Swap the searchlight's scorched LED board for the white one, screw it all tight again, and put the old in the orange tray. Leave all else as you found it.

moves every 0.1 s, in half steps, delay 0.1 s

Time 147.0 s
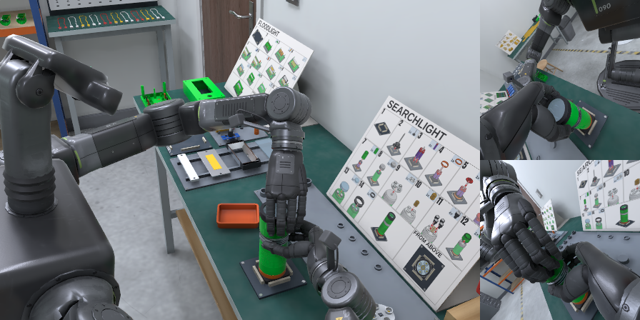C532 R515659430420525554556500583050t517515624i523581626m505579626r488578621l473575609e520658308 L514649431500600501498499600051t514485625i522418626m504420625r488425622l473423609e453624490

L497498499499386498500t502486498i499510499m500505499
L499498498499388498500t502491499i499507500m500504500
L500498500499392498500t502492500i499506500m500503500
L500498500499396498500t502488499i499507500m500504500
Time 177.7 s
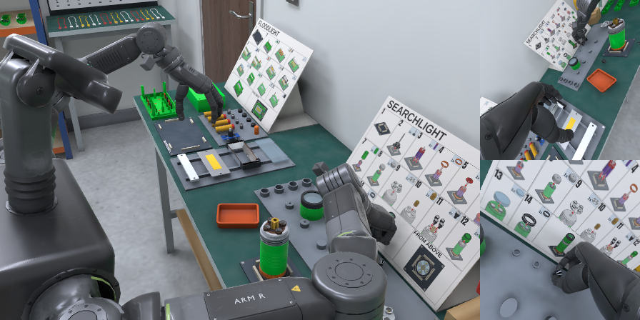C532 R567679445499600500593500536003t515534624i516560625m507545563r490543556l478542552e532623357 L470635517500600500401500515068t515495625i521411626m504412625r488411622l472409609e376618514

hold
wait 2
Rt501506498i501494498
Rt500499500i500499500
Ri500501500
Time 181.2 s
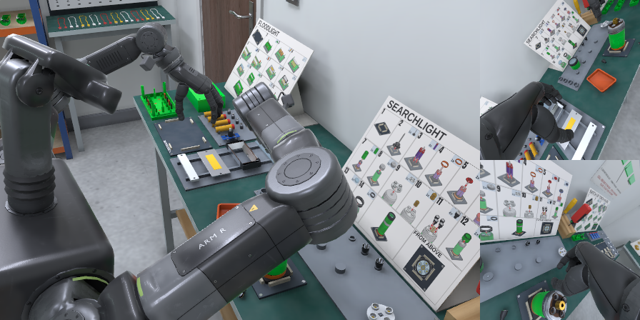C532 R527642435501600500584500446010t515529624i515565626m507544574r490540566l479539559e518588370 L470636517500600500401500515068t515495625i521411626m504412625r488411622l472409609e377618514

R461510486499520503500e472470515
R484520493e486488511
R498518497e491494508
R501510497e491494508
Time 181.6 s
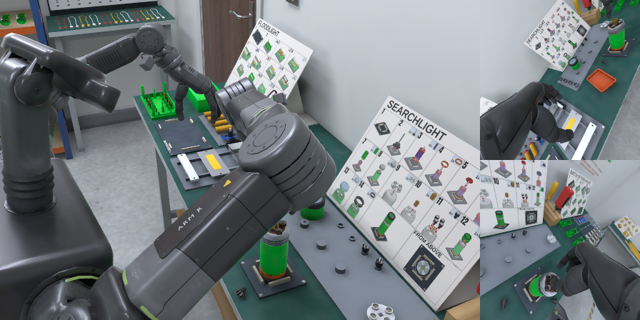C532 R518643432500600500574500432010t515529624i515565626m507544574r490540566l479539559e511580373 L470635517500600500401500515068t515495625i521411626m504412625r488411622l472409609e376617514

R499502498e492496507
hold
hold
R501498497
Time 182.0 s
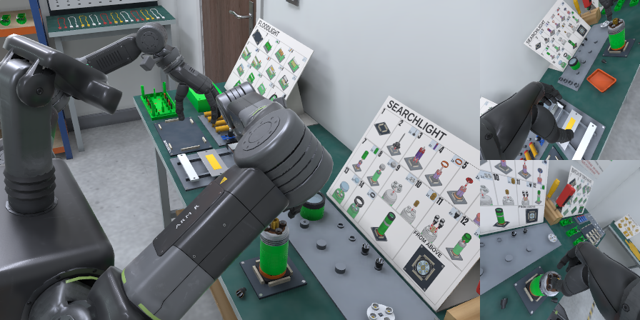C532 R518644432500600500574500432010t515529624i515565626m507544574r490540566l479539559e510579374 L470635517500600500401500515068t515495625i521411626m504412625r488411622l472409609e376617514

hold
hold
R499506498
R498514497500502500500
R498520497
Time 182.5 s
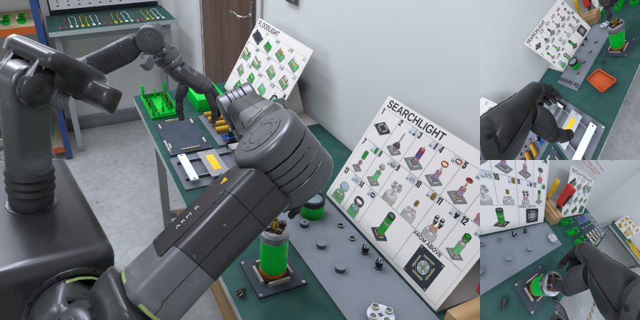C532 R518645432500600500574500432010t515529624i515565626m507544574r490540566l479539559e510579374 L470635517500600500401500515068t515495625i521411626m504412625r488411622l472409609e376617514

R500518496t500503500i500497500
R501514497t500505500i501495500
R501508497t500505500i501494500
Rt500501500i500498500
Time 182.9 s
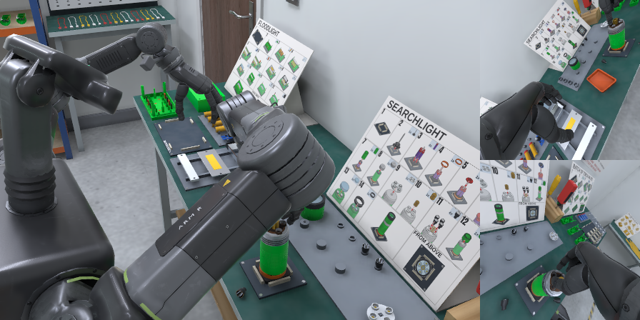C532 R519648432500600500573500432004t515533624i516561626m507544574r490540566l479539559e511581375 L470636517500600500401500515068t515495625i521411626m504412625r488411622l472409609e376617514

R498500497t500505499i500494499m500500499r500500499l500500499
Rt500502500i500499500m499500500r500500501l501500500
Rt500503499i500497499r499500500
Rt500505498i501494498m500500497r500500498l500500498
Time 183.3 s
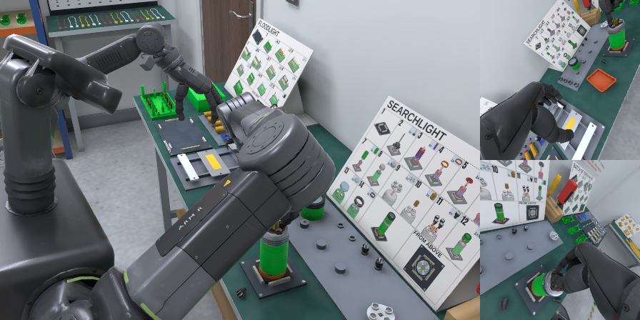C532 R518649432500600500573500432000t515536624i516557625m506544574r490540566l479539559e511581375 L470635517500600500401500515068t515495625i521411626m504412625r488411622l472409609e376617514

Rt500499500i500501500m501500500r500501500l500500501
Rt500498501m500500501r500500501l500500501
Rm500500502
hold
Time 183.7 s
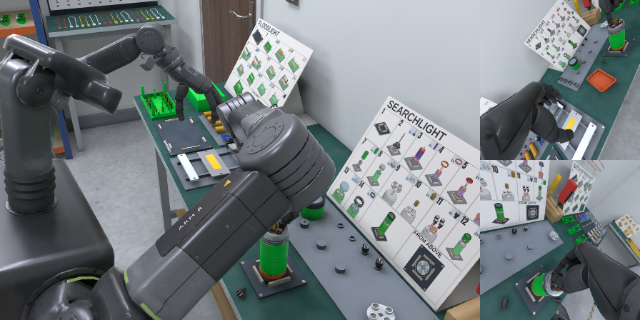C532 R518649432500600500573500432000t515536624i516557625m506544574r490540566l479539560e511581374 L470636517500600500401500515068t515495625i521411626m504412625r488411622l472409609e376617514

R499492498
R499482498
R498470497t500494500i499506500
R495460491t500492500i499509500e485476495
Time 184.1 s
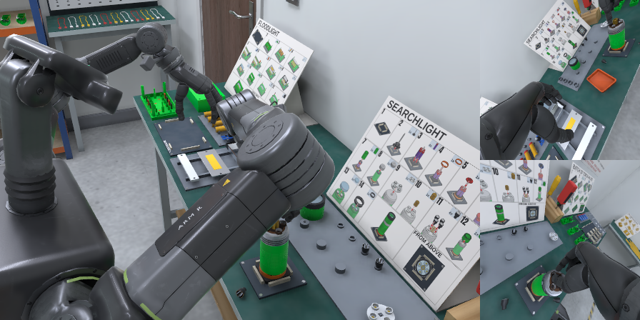C532 R518647432500600500573500432001t515535624i516558625m506544574r490540566l479539560e511581374 L470636517500600500401500515068t515495625i521411626m504412625r488411622l472409609e376617514

R479462480e474458488
R457472463e475454478
R435486446e482462471
R424498436e490472469
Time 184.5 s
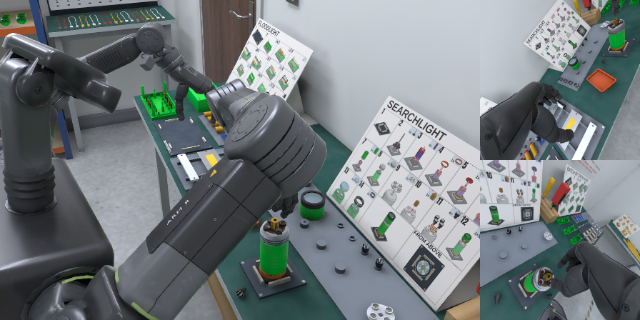C532 R512640428500600500573500432012t515527624i515566625m506544574r490540566l479539560e507573371 L470635517500600500401500515068t515495625i521411626m504412625r488411622l472409609e376617514

R425522438500500500500e494482478
R437552447502498499500
R458572465507496496500
R478574479517490490500e515522510
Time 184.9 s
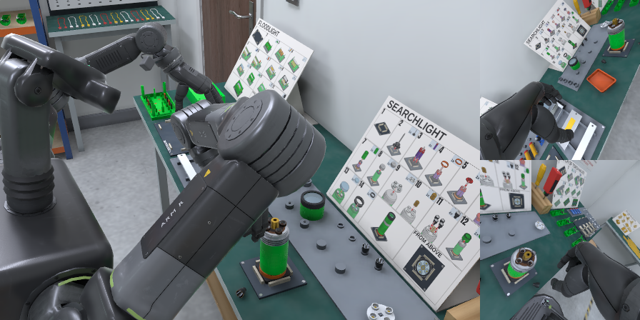C532 R498649416502600502574500433013t515527624i515567625m506544574r490540566l479539560e506570367 L470635517500600500401500515068t515495625i521411626m504412625r488411622l472409609e376617514

R488566488523486484500e514518508
R494556490526486482500e508514509
R495550491528486481500
R495548491528484481500
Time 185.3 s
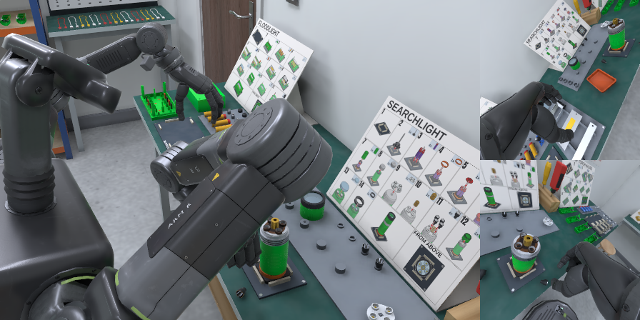C532 R497662415513597520580501440013t515527624i515567625m506544574r490540566l479539560e508573369 L470635517500600500401500515068t515495625i521411626m504412625r488411622l472409609e376617514

R495550491527484479500
R495552491525486480500e511540540
R495550491521488485500e519554540
R496540493517490490500e520550530
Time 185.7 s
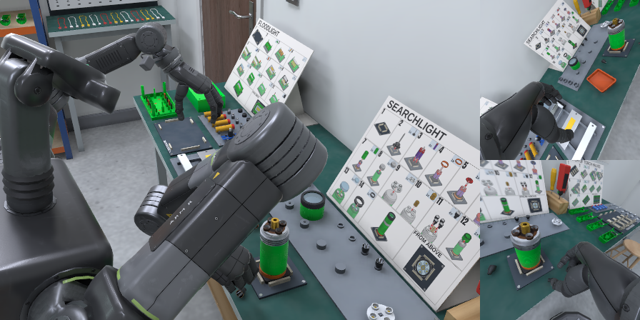C532 R497672415522590538586500449013t515527624i515567625m506544574r490540566l479539560e510580376 L470636517500600500401500515068t515495625i521411626m504412625r488411622l472409609e376617514

R497524495510494494500e512536521
R497514495507498496500e505524516
R499506498
hold
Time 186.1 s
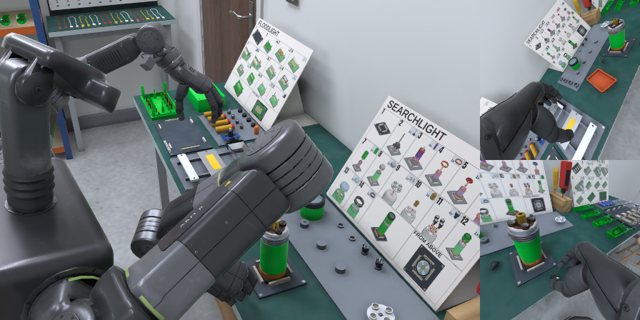C532 R496676414524586544588500452013t515527624i515567625m506544574r490540566l479539560e511585379 L470635517500600500401500515068t515495625i521411626m504412625r488411622l472409609e376617514

hold
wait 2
R499506498
R499514498500498500500
R499524498
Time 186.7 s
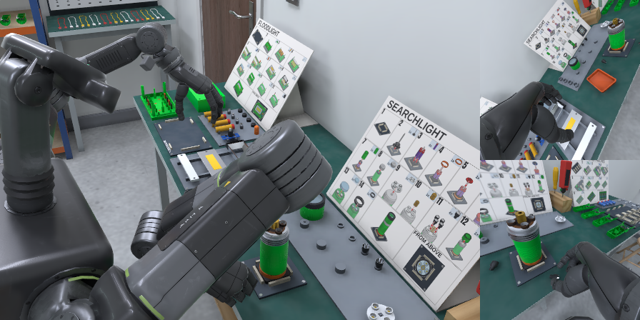C532 R496677415524587544587500452013t515527624i515567625m506544574r490540566l479539560e512586380 L470635517500600500401500515068t515495625i521411626m504412625r488411622l472409609e376617514

R501524497e510536513
R499522498e517540508
R501518497e515538505
R500512496 Le501506502
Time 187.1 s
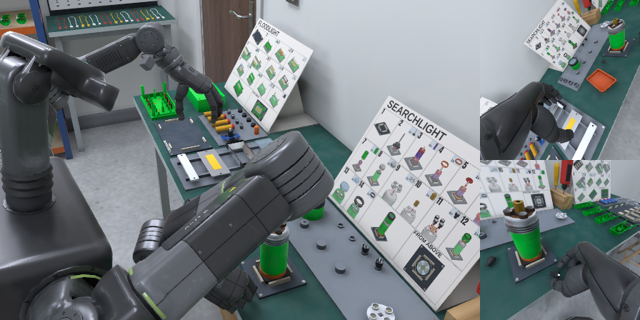C532 R496682415524587544588500452013t515527624i515567625m506544574r490540566l479539560e514593381 L470636517500600500401500515068t515495625i521411626m504412625r488411622l472409609e376617513

R499504498
R498504497
Rt499502500i500498500
Rt499504500i500496500
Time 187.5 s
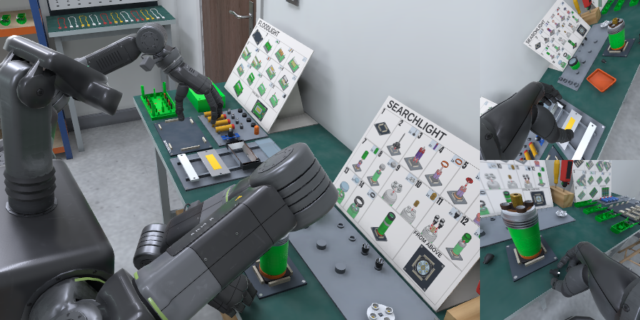C532 R496683415524587544588500452012t516528624i515567625m506544574r490540566l479539560e515595381 L470635517500600500401500515068t515495625i521411626m504412625r488411622l472409609e376617514

hold
Rt499505500i500496500
Rt499505500i500496500
Rt499505500i500496500
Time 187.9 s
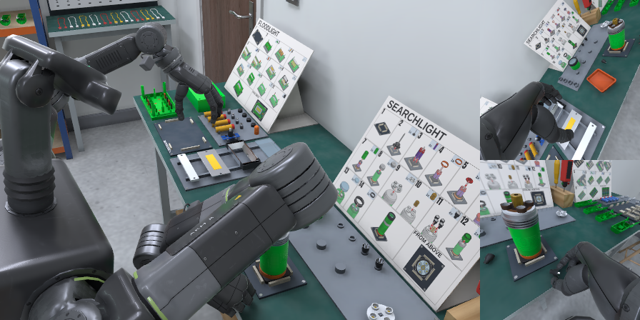C532 R496683415524587544588500452008t516530625i515562625m506544574r490540566l479539560e515595381 L470635517500600500401500515068t515495625i521411626m504412625r488411622l472409609e376617514

Rt499504499i500498500r500500499l500500499
Rt499506498i500496499m500500497r500500497l500500498
Rt499507498i501495499l500500497
Rm500500497r500500497
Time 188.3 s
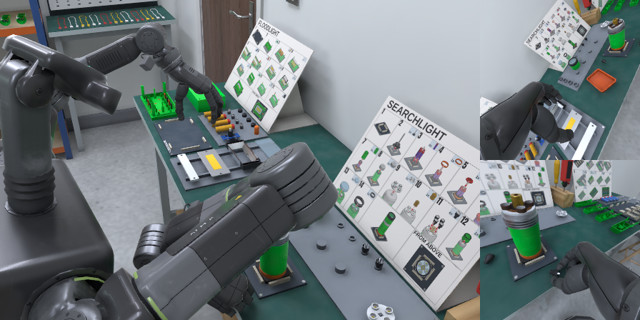C532 R496683415524587544588500452005t516532625i515560625m506544574r490540565l479539559e515595381 L470636517500600500401500515068t515495625i521411626m504412625r488411622l472409609e376617514

Rm500500497r500501497l501500498
Rm500500497l501501498
hold
hold
R501492497
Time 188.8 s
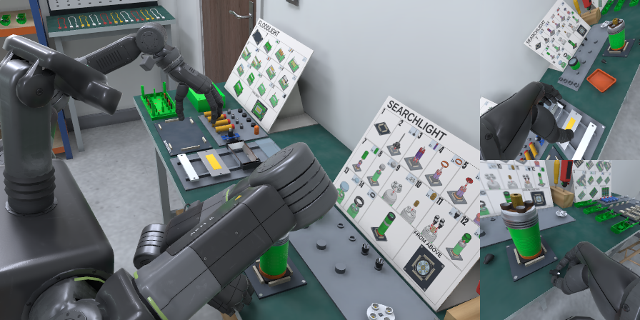C532 R496683415524587544588500452004t516532625i516560626m507544569r490541561l479540556e515595381 L470635517500600500401500515068t515495625i521411626m504412625r488411622l472409609e376617514

R502484499
R502470499499500498500
R502460499497498499500
R503438501493494500500
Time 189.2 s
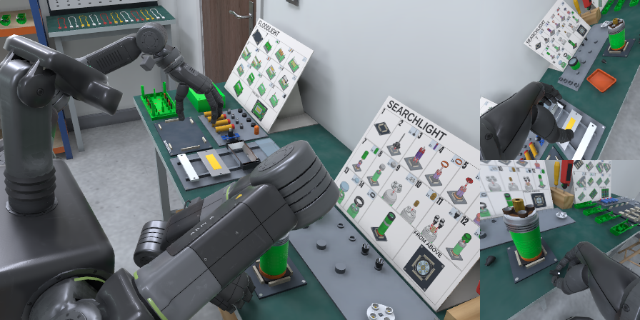C532 R497680415524587544588500452004t515533624i516560626m507544569r490541561l479540555e515591379 L470636517500600500401500515068t515495625i521411626m504412625r488411622l472409609e376617514

R504420502487490498500e486432454
R508402505479484496500t501505499m500500499r500500499
R509394506475480497500
R512394509470478497500
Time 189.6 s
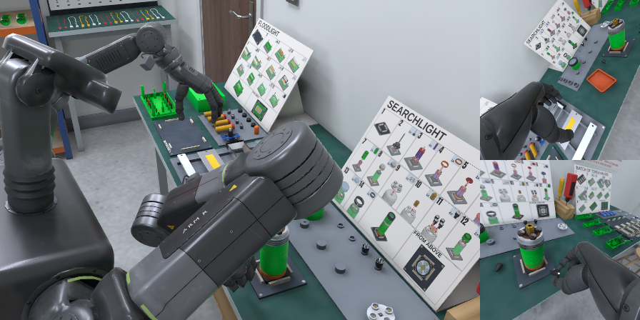C532 R498663415522591536592493460004t515533624i516560626m507544568r490541561l479540555e512577367 L470635517500600500401500515068t515495625i521411626m504412625r488411622l472409609e376617513

R515400510470476497500
R520408514470476497500
R526418519470476497500
R540436527469476495500
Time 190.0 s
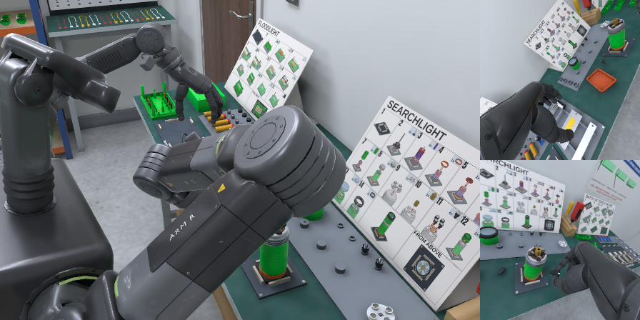C532 R500646417519596522596486475004t515533625i516560626m507544568r490541561l479540555e510570358 L470636517500600500401500515068t515495625i521411626m504412625r488411622l472409609e376617514

R551454534469476495500
R559474539470476497500e501504509
R562486544472476496500e501508518
R562496544472476496500e502512527
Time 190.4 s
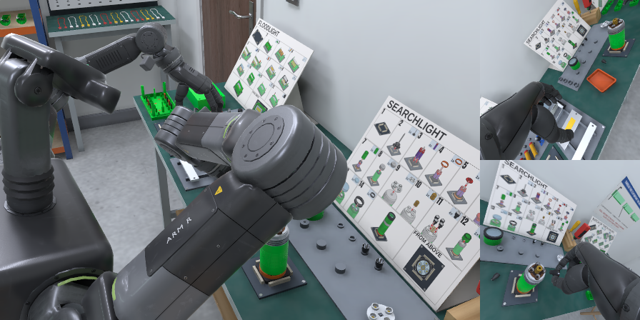C532 R510636424519598503598481495004t515533625i516560626m507544568r490541561l479540555e510569356 L470636517500600500401500515068t515495625i521411626m504412625r488411622l472409609e376617514

R564502543471476494500
R563508541471476494500
R561514543471476494500
R561522543470476497500
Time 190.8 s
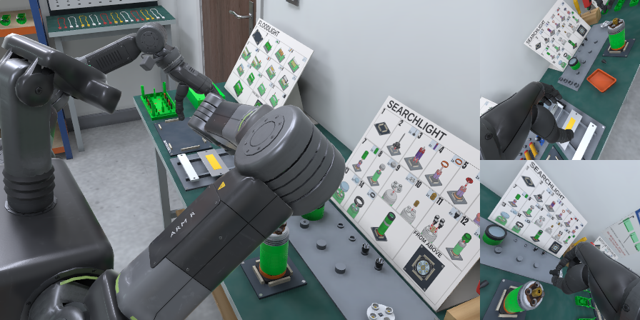C532 R525636433523596484596480518004t515533625i516560626m507544568r490541561l479540555e511574364 L470635517500600500401500515068t515495625i521411626m504412625r488411622l472409609e376617513

R560528541472476496500
R559538539472474496500
R558544537471474494500
R558548537471476494500
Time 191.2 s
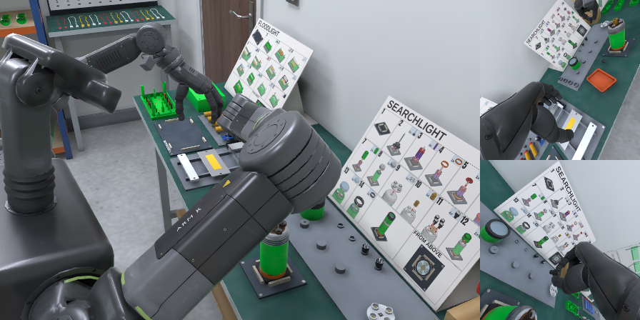C532 R536641441528591471592483535004t515533625i516560626m507544568r490541561l479540555e512578370 L470636517500600500401500515068t515495625i521411626m504412625r488411622l472409609e376617513

R559550539472476496500e509556549
R564558543472476496500e511570549
R566566544472474496500e511580552
R560576541472476496500e510596548
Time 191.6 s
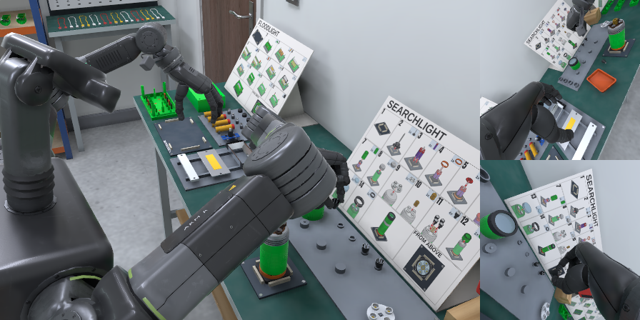C532 R550653450537582456584492554004t515533625i516560626m507544568r490541561l479540555e514593382 L470635517500600500401500515068t515495625i521411626m504412625r488411622l472409609e376616513

R554588535475478497500e513612541
R538588524484484496500e512606528
R522580513491490496500e508590516
R509558506e503566510
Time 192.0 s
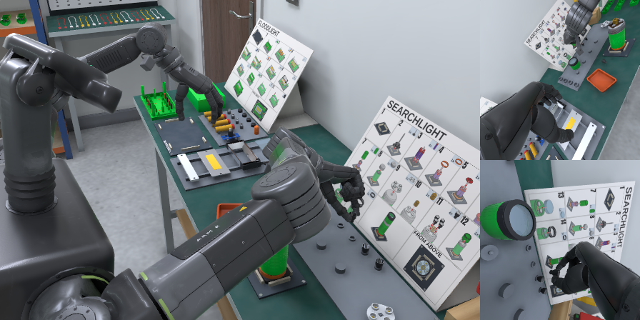C532 R560669456544574449576500565004t515533625i516560626m507544568r490541561l479540555e516613388 L470636517500600500401500515068t515495625i521411626m504412625r488411622l472409609e376617513

R504538502e501546506
R501520502e501530502
R502512499e499520503
R501504497e498512501
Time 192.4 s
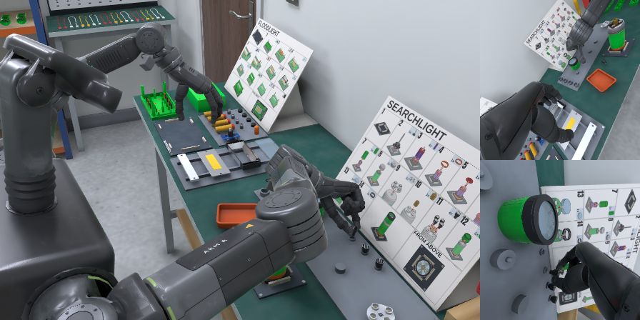C532 R561676457545573449575500566004t515533625i516560626m507544568r490541561l479540555e516619389 L470635517500600500401500515068t515495625i521411626m504412625r488411622l472409609e376617513

hold
hold
hold
hold
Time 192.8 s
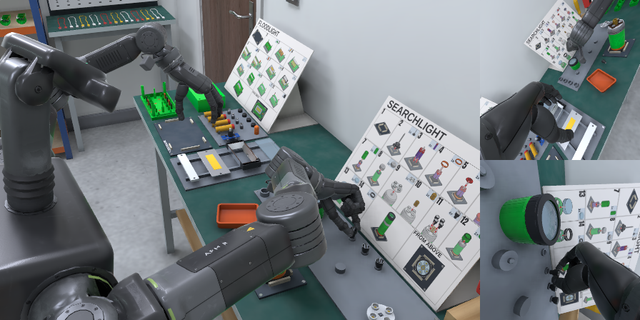C532 R562677457545573449575500566004t515533625i516560626m507544568r490541561l479540555e516620388 L470636517500600500401500515068t515495625i521411626m504412625r488411622l472409609e376617513

R499498498
R499502498
R497506499e499518503
R497508499e501524502
R499510498e500524500
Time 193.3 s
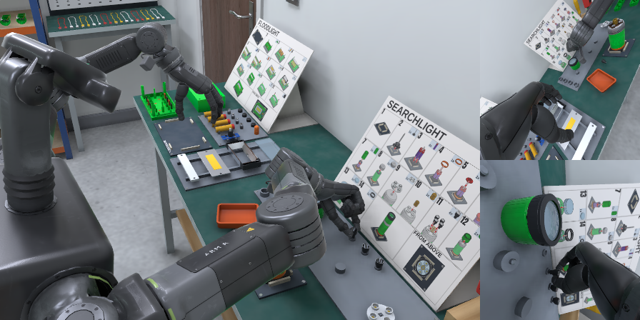C532 R561678457545573449575499566004t515533625i516560626m507544568r490541561l479540555e517623389 L470636517500600500401500515068t515495625i521411626m504412625r488411622l472409609e376617513

R501506495e500518500
R500504496e500514500
R500502496
R499500498
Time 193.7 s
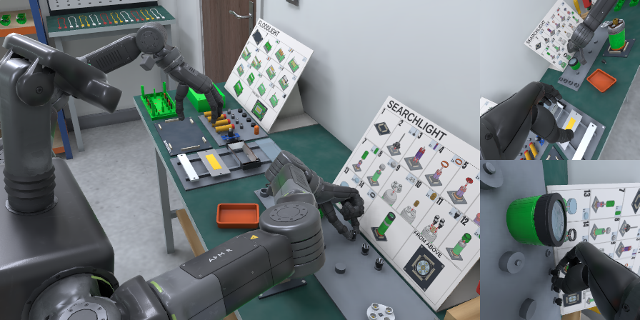C532 R561680457545573449575500566004t515533625i516560626m507544568r490541561l479540555e517625388 L470636517500600500401500515068t515495625i521411626m504412625r488411622l472409609e376617514

hold
hold
hold
hold
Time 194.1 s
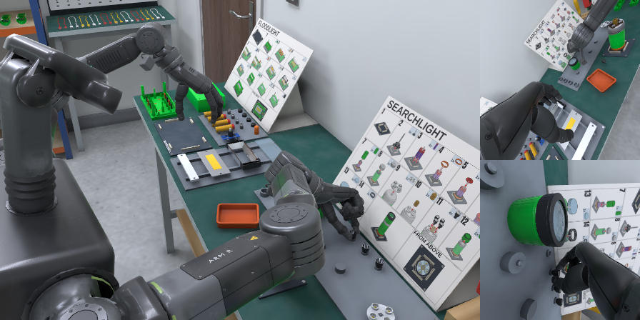C532 R561680457545573449575499566004t515533625i516560626m507544568r490541561l479540555e517625388 L470635517500600500401500515068t515495625i521411626m504412625r488411622l472409609e376617514

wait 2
Rt501503499i500497499
Rt500501500i500499500
Rt500499500i500501500
Rt500499500i500502500
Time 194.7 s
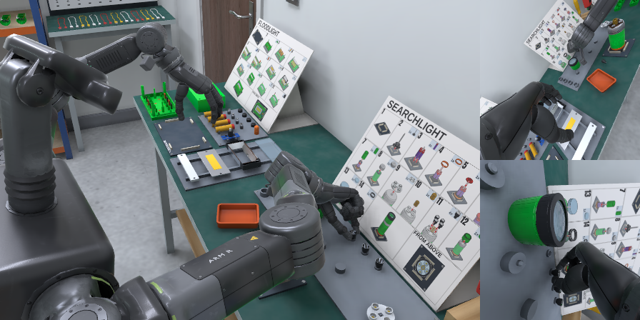C532 R561680457545573449575500566005t515532625i516561626m507544568r490541561l479540555e517625388 L470636517500600500401500515068t515495625i521411626m504412625r488411622l472409609e376617514

Rt500498500i500502500
Rt501497500i500503500
Rt500495500i499505500m500500501r500500501l500500501
Rm500499503r500500502l500500502
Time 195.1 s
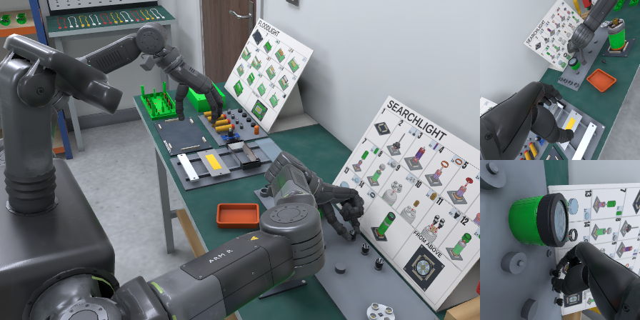C532 R561680457545573449575500566009t515529625i516563626m507544568r490541561l479540555e517625388 L470636517500600500401500515068t515495625i521411626m504412625r488411622l472409609e376617514

Rt500498500m500499504r500500503l500499503
hold
Rm500500502r500500502l500499502
Rm500500502r500500502
Rl500500501
hold
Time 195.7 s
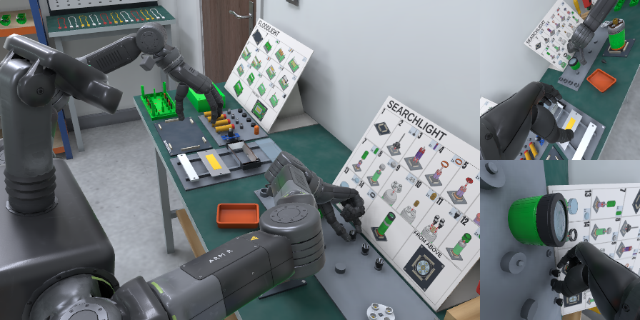C532 R561680457545573449575500566013t515527625i515567626m507543573r490541565l478539559e517625388 L470635517500600500401500515068t515495625i521411626m504412625r488411622l472409609e376617513

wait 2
R499494498r500499501
R499486498
R498474497501498502500e503496498
R500460496503498505500e507488489
R501450495506496510500
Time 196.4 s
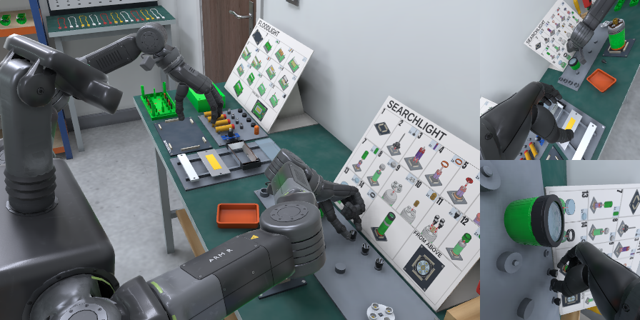C532 R561678457545573449575500566013t515527625i515567626m507543573r490540566l478539559e517624388 L470636517500600500401500515068t515495625i521411626m504412625r488411622l472409609e376617513

R497438495511492519500
R490432495515488528500
R479436496518486534500
R469450495521486534500
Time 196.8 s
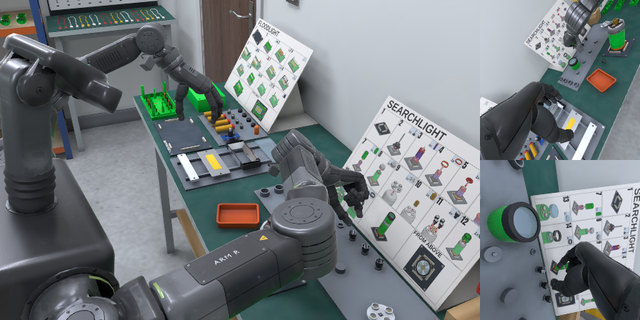C532 R560665457536583458570505571013t515527625i515567626m507543573r490540566l478539559e522617379 L470635517500600500401500515068t515495625i521411626m504412625r488411622l472409609e376617513

R460468496521486534500
R458478497520486532500
R457488498518486534500
R457490498518488534500
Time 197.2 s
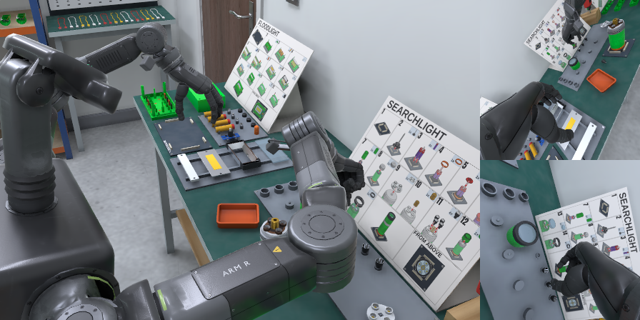C532 R552660458519594473561510579013t515527625i515567626m507543573r490540566l478539559e527617371 L470636517500600500401500515068t515495625i521411626m504412625r488411622l472409609e376617513

R456492496521488534500
R457492495521486534500
R460492496521486534500
R461492498518486534500
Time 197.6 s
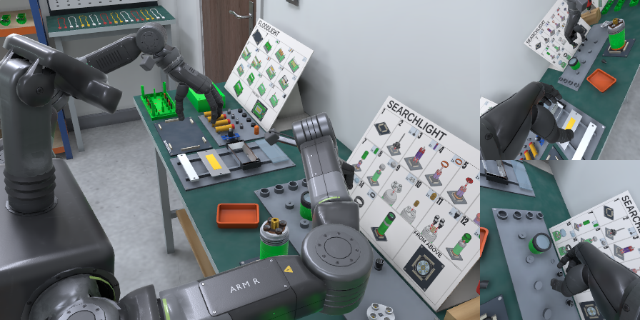C532 R542659458498599487550512586013t515527625i515567626m507543573r490540566l478539559e530621364 L470635517500600500401500515068t515495625i521411626m504412625r488411622l472409609e376617513

R460492499518486534500
R458494497520486532500
R456498496521486534500
R457502495520486532500
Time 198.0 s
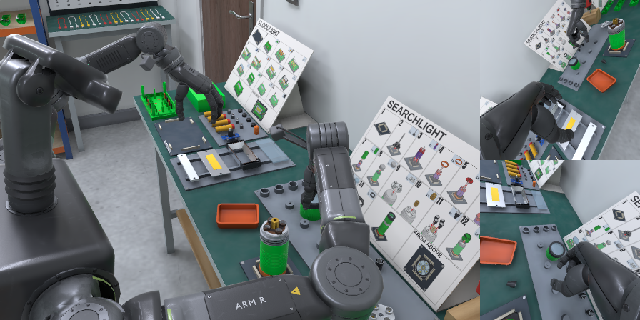C532 R533658459476597499539510592013t515527625i515567626m507543573r490540566l478539559e531628359 L470636517500600500401500515068t515495625i521411626m504412625r488411622l472409609e376617513

R455510495518486534500
R456520494518488534500e495572484
R459536490521486534500
R463550485520486532500
